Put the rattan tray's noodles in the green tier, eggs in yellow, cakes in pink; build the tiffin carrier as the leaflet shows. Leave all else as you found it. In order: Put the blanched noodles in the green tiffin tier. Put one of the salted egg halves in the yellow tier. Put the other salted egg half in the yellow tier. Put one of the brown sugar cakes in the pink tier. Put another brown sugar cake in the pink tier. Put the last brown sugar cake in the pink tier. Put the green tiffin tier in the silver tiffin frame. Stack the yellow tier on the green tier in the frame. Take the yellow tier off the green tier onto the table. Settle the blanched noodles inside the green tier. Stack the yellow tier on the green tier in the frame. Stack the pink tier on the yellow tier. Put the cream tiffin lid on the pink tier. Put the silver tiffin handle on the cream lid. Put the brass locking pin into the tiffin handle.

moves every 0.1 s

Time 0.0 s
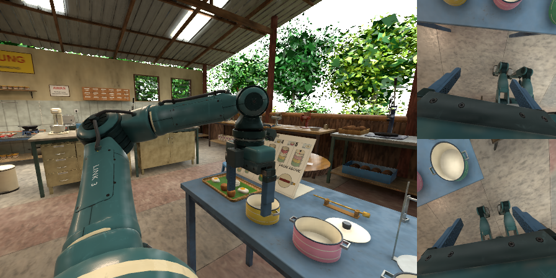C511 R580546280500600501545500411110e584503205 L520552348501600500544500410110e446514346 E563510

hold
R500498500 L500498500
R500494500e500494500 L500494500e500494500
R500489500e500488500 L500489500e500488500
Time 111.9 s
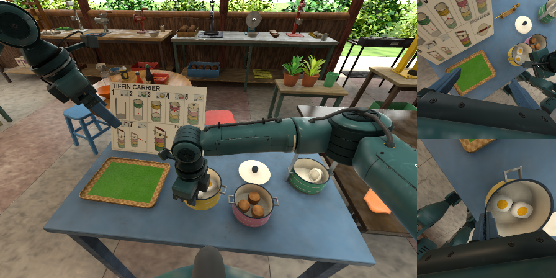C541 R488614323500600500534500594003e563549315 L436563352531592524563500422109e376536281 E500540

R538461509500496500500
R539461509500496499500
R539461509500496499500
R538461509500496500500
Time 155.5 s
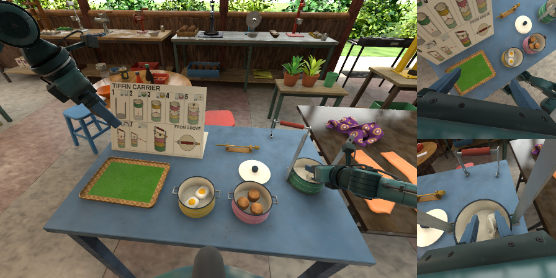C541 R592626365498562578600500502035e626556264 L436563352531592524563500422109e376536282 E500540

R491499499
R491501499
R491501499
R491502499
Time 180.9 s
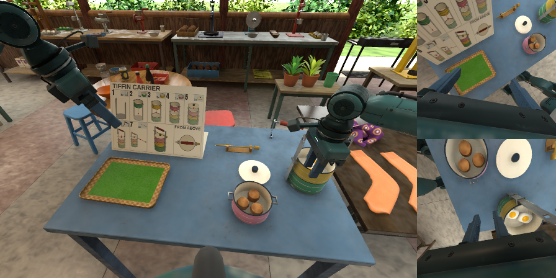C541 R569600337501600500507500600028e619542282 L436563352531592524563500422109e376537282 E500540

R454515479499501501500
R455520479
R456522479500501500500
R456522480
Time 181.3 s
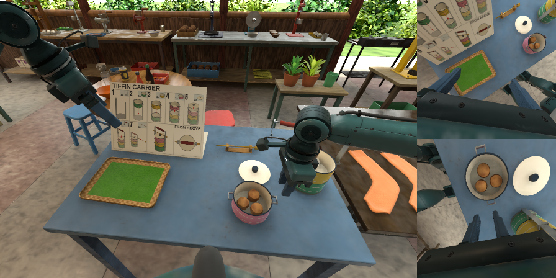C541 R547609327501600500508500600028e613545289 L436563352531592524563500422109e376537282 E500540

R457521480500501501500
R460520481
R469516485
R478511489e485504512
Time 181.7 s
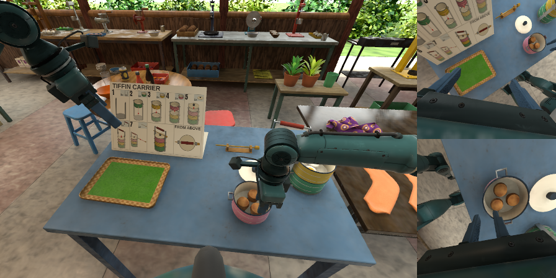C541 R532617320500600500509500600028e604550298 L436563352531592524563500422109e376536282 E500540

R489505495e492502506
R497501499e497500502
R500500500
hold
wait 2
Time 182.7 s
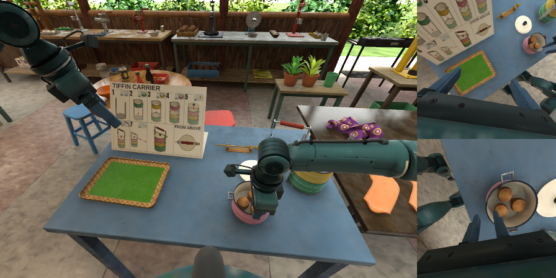C541 R530621319500600500509500600028e602552299 L436563352531592524563500422109e376536282 E500540

R501524500
R501522500
R500518500
R500511500
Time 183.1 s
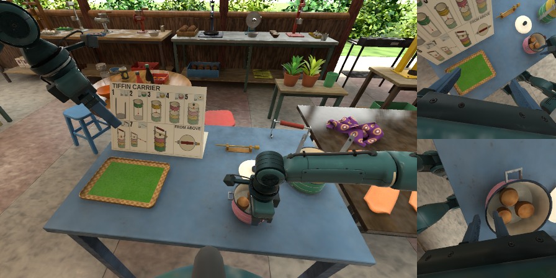C541 R530631319500600500509500600028e601557299 L436563352531592524563500422109e376536282 E500540

hold
hold
R500500500500500500471
R500500500
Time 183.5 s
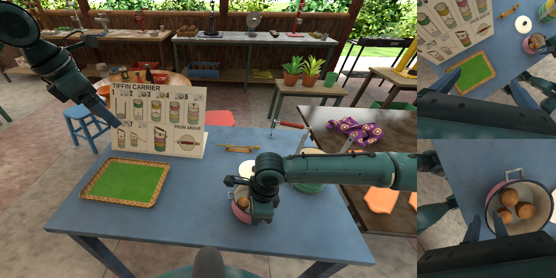C541 R530632319500600500509500600027e600558299 L436563352531592524563500422109e376536282 E500540

hold
hold
hold
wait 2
R500500500500500500500
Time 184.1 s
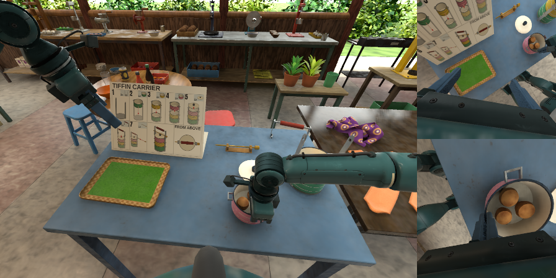C541 R530632319500600500509500600003e600558299 L436563352531592524563500422109e376536282 E500540

hold
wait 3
R500487500
R501474501
R508460505
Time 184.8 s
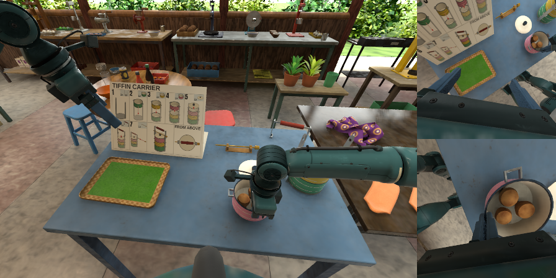C541 R531624319500600499509501600003e601555299 L436563352531592524563500422109e376536282 E500540

R515452508e514473493
R520449510e516471490
R521449511500499500500
R522449511
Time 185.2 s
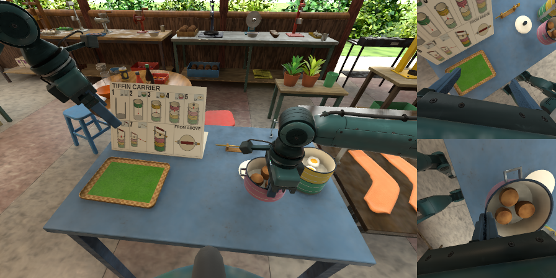C541 R539603323500600499508501600003e608544295 L436563352531592524563500422109e376536282 E500540

R522449511501499500500
R522450511
R523450511
R523450512500499500500e507480490
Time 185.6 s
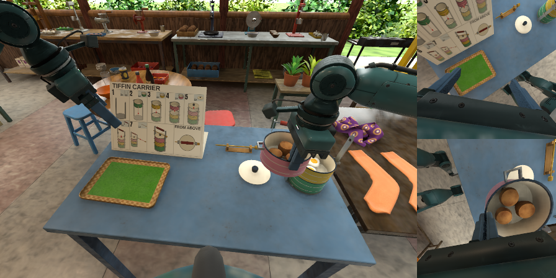C541 R549581328500600499507501600003e613536289 L436563352531592524563500422109e376536282 E500540

R525452512e505481491
R531458515e506486490
R538467518501499499500e507491489
R544482521e508498489
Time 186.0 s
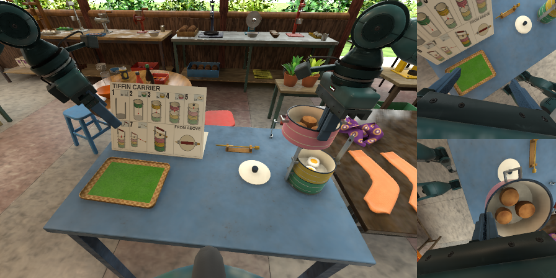C541 R561566334500600499506501600003e616530285 L436563352531592524563500422109e376537282 E500540

R548497522500499500500e509502488
R548508522
R544513520501499499500
R535513516
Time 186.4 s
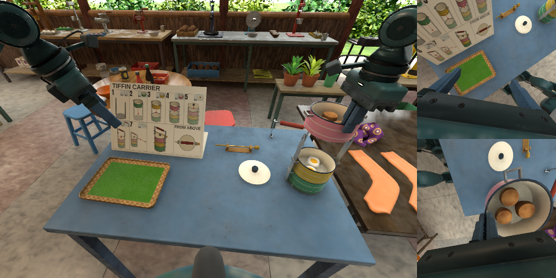C541 R583568344499600498504502600003e619532281 L436563352531592524563500422109e376536281 E500540

R524510512
R512505506
hold
R500499500
hold
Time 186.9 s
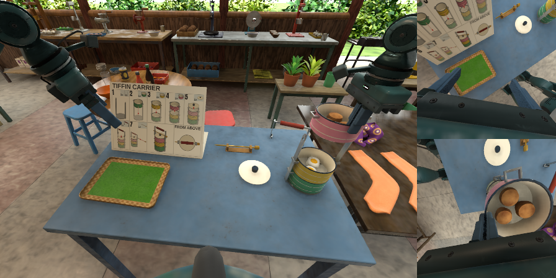C541 R588571346500600499504501600003e619533280 L436563352531592524563500422109e376536282 E500540

hold
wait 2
R497499500501498500500
R495499500501496500500
R496499500
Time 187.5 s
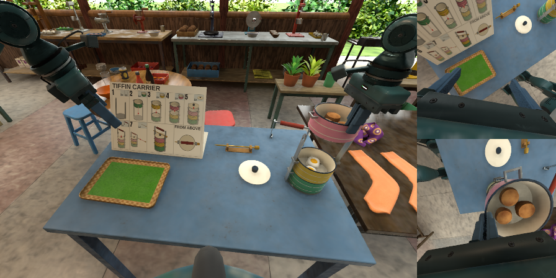C541 R587571346500600499501501600003e619533281 L436563352531592524563500422109e376536282 E500540

hold
hold
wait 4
R502509500501502500500
R504519500502504499500
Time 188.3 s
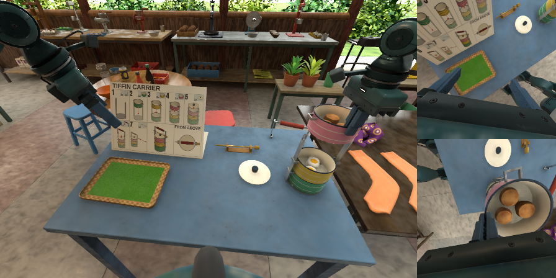C541 R587573346500600500503500600003e620534280 L436563352531592524563500422109e376536282 E500540

R504525500
R502526500501502500500
R501524499
R501519500
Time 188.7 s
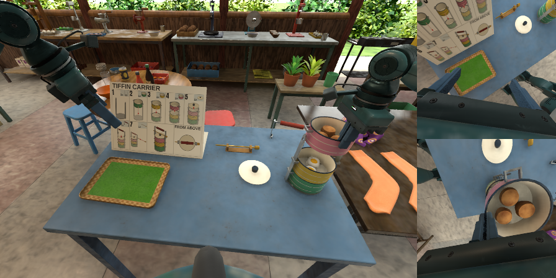C541 R588584346500600500505500600003e621538279 L436563352531592524563500422109e376536282 E500540

R500510500
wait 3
R500499500
hold
hold
R500501500
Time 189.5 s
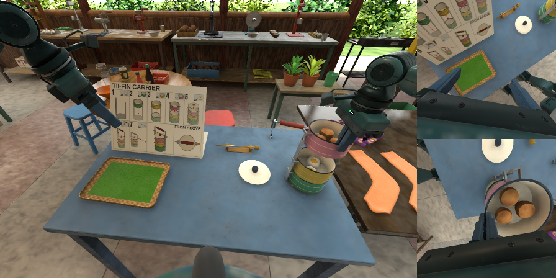C541 R588586346500600500505500600003e621539278 L436563352531592524563500422109e376536282 E500540

R500503501500499500500
R500505501
R500505500
hold
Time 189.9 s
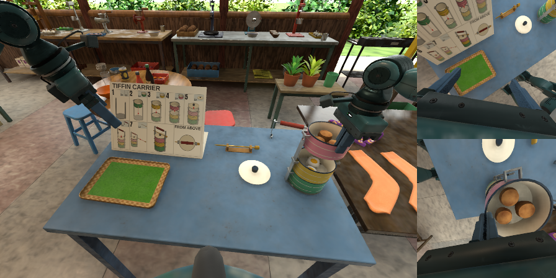C541 R588588346500600500504500600003e621540279 L436563352531592524563500422109e376536281 E500540

R500500500
hold
hold
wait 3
R500507500e500500500
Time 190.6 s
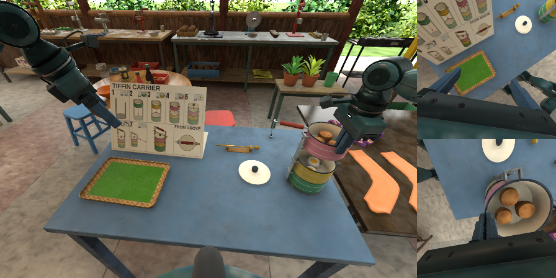C541 R588589346500600500504500600003e621540279 L436563352531592524563500422109e376536282 E500540

R500516500e500501500
R500523499
R500525499
R500520500
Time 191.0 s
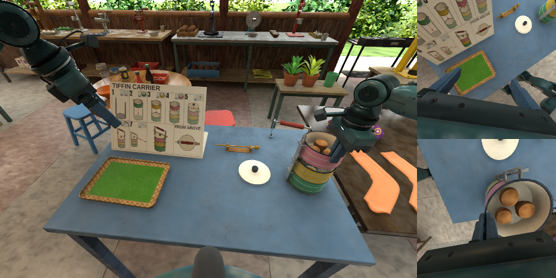C541 R588599346500600500504500600003e621542278 L436563352531592524563500422109e376536282 E500540

R500513500
R500509500
R500507500
R500504500
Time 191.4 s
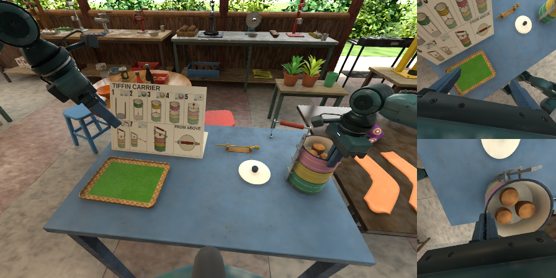C541 R588603346500600501504499600003e621543279 L436563352531592524563500422109e376536282 E500540

hold
hold
R500502500499500499522
hold
hold
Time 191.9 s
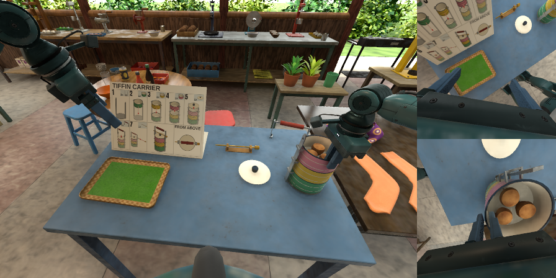C541 R588603346501600500504500600018e621543279 L436563352531592524563500422109e376536282 E500540

hold
hold
hold
R500493500
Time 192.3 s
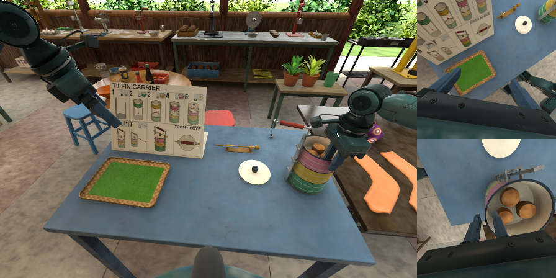C541 R588603346501600500504500600025e621543279 L436563352531592524563500422109e376536282 E500540

R500483499
R495472502500502500500
R485464508500506500500
R475461514500510500500e486485520
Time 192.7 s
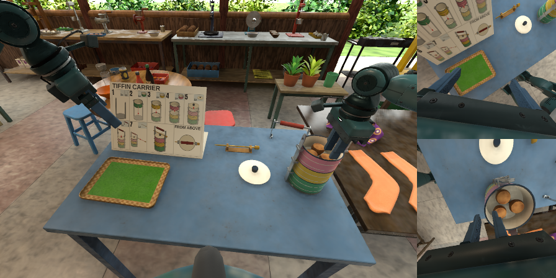C541 R585592348501600500508500600025e620540281 L436563352531592524563500422109e376536282 E500540

R467464517500513500500e481484525
R463467519500515500500e477485527
R463468520500516500500
R465480519500516501520
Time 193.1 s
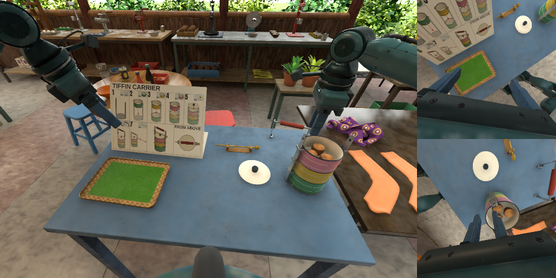C541 R570577355501600500530500596025e610534293 L436563352531592524563500422109e376536282 E500540

R467502517500515500500
R472524515500515500500
R477539512500515500500
R481547510500515500500e486517512
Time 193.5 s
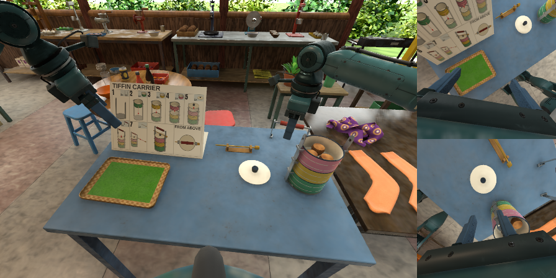C541 R557587362500600499553501585045e601537301 L436563352531592524563500422109e376537282 E500540

R482549510501515500500e486518511
R481549510501515500500e485520509
R481549510501515500500e481522512
R481547510501515500500e480521510
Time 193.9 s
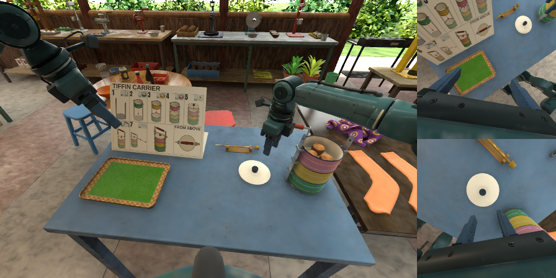C541 R548608367501600499571500570045e593544306 L436563352530592524563500422109e376536282 E500540

R483545509501514500500e479521510
R485538508501512500500
R489530505500509500500
R493517504500506501500
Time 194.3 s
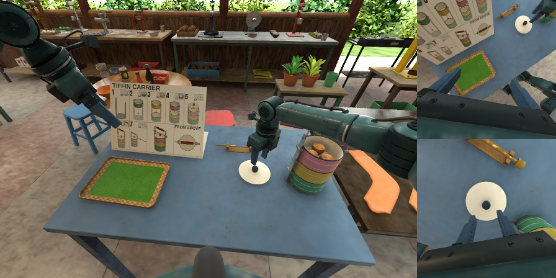C541 R543624370500600499582500558045e585553309 L436563352531592524563500422109e376536282 E500540

R497507502
hold
hold
hold
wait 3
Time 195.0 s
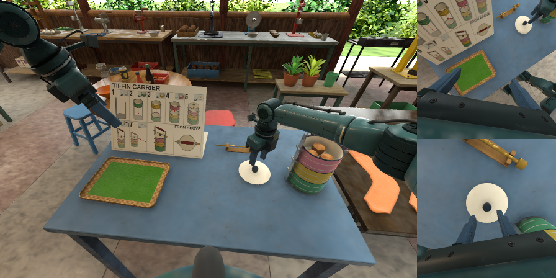C541 R542624370500600500582500557045e584554309 L436563352531592524563500422109e376536282 E500540

R500510501
R500520503
R499526503500500499500
R499525502
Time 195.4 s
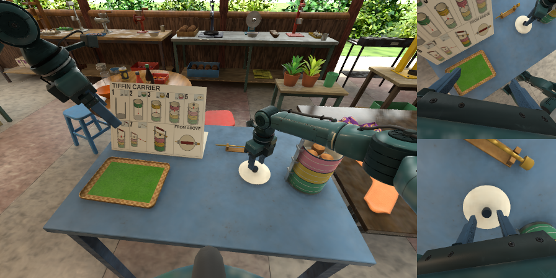C541 R542633371500600499582500557045e581558310 L436563352531592524563500422109e376536282 E500540

R500523500
R500519500
R500511500
hold
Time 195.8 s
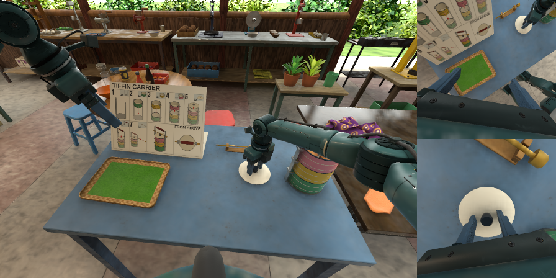C541 R542639371500600500582500557045e578562309 L436563352531592524563500422109e376536282 E500540

hold
R500500500500500500460
R500500500500500500460
R500500500500500500460
R500501500500500500466
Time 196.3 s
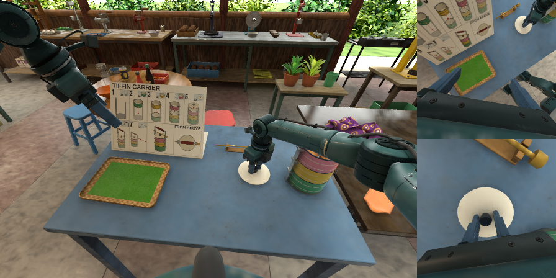C541 R542639371500600500582500557025e578562309 L436563352531592524563500422109e376536282 E500540

hold
hold
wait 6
R500490500
R500478500500499500500
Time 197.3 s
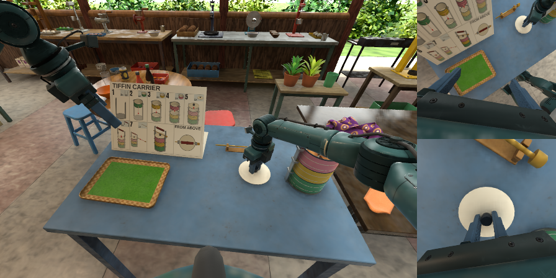C541 R542638371501600500582500557024e579562309 L436563352531592524563500422109e376536282 E500540

R502463500500496501500e513479500
R504454499500492501500e515474500
R504449500500489500500
R504449499500488500500
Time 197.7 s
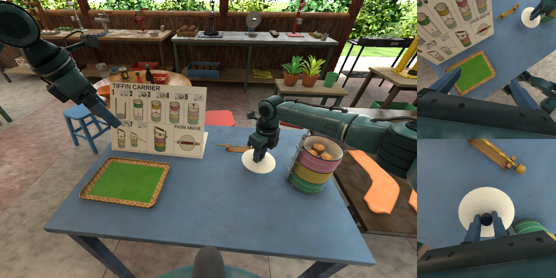C541 R543622371500600500577500563024e585552309 L436563352531592524563500422109e376537282 E500540

R505449499500488500500
R506449499500487500500
R505449499499487500500e505475499
R505449499499487500500e503474498
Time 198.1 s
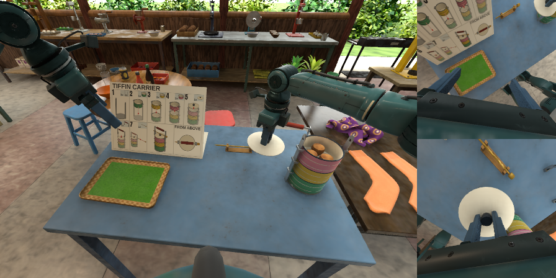C541 R545598370500600500562500579024e589542308 L436563352531592524563500422109e376537282 E500540

R506449500500488500500e502475498
R508450499500487500500
R515453497500485500500
R524462494500484500500
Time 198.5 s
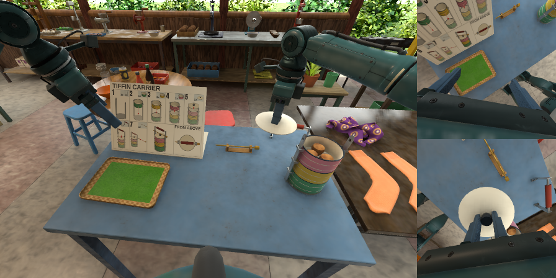C541 R550576369500600500544500590024e591532307 L436563352531592524563500422109e376536282 E500540

R536476492500484500500
R545491490500485500500
R549503489500486499500e530501479
R548509488500487499500
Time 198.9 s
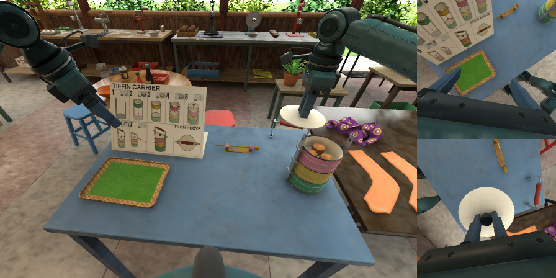C541 R568571365500600501523499597024e601531299 L436563352531592524563500422109e376537282 E500540

R546513489499488500500
R542515490499489500500
R532514493500491500500
R521511495500493499500
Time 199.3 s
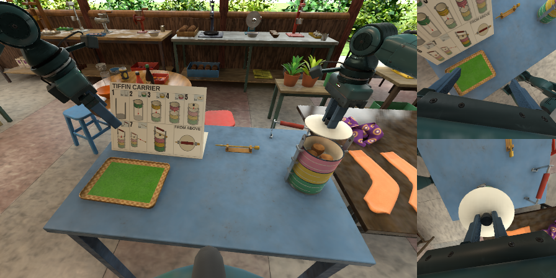C541 R584576362500600500508500600024e611534292 L436563352531592524563500422109e376537281 E500540

R511506497
R503501499500499500500
R500499500
hold
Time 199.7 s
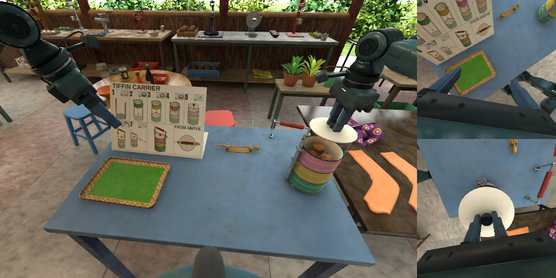C541 R588578361500600500503500600024e612535290 L436563352531592524563500422109e376537282 E500540

hold
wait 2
R506504506
R511510510
R508519508
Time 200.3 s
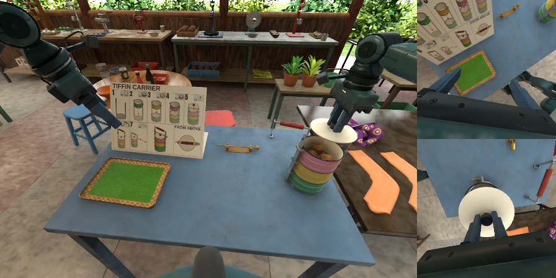C541 R591581363500600500503500600024e611536291 L436563352531592524563500422109e376537281 E500540

R503526503
R501528500
R500529500e501508499
R501527500
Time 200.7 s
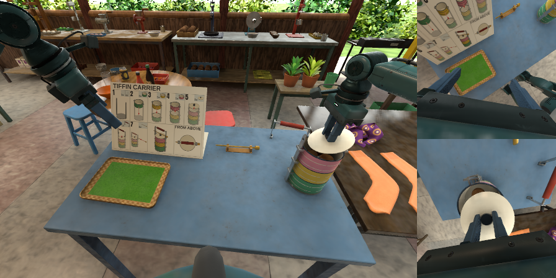C541 R591591364502600501503499600025e611539292 L436563352531592524563500422109e376536282 E500540

R501520500
R502520499
R503522500
R503522500497501500500
